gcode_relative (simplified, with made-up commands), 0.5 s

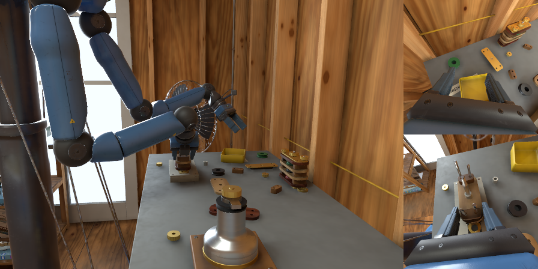R 387 70 939, 2 71 -71, 100 -2 0, 52. L 652 281 997, 58 -43 -69, -61 -79 -2, 70. Base. Camera 312 -972 1227, 13 97 -20, 99 -14 0

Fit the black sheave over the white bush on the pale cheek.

T1 G91 G1 X-0.3 Y-0.6 Z31.0
